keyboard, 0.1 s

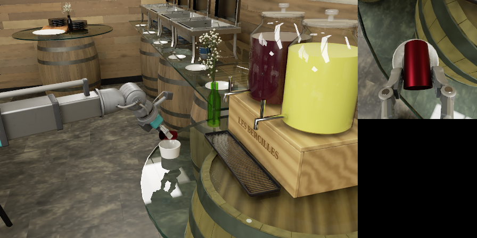R -59 485 985, 44 82 37, 64 -1 -77, 34. Camera 574, -1 40 92, 100 3 0

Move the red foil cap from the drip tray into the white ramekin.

> a1 f7 k2 j3 x1
